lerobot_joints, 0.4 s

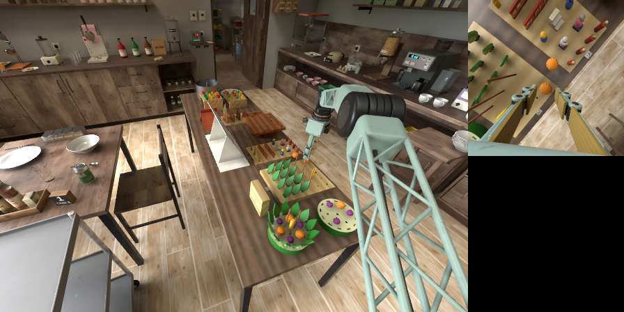R joints -23 71 42 0 67 -63, 1022 423 69, 0 0 -100, 100 -7 0, 51. Torso joints 153. Base. Camera 48 260 788, 62 45 -64, 59 -80 0
{"j1.pos": -23.1, "j2.pos": 70.8, "j3.pos": 42.0, "j4.pos": 0.0, "j5.pos": 67.2, "j6.pos": -62.7, "grip.pos": 29, "t1.pos": 153.1, "forward.pos": 0.0, "left.pos": 0.0, "turn_left.pos": 0.0}

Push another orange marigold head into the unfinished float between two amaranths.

{"j1.pos": -23.1, "j2.pos": 71.6, "j3.pos": 42.2, "j4.pos": 0.0, "j5.pos": 66.2, "j6.pos": -62.6, "grip.pos": 29, "t1.pos": 153.0, "forward.pos": -0.1, "left.pos": 0.1, "turn_left.pos": 0.0}
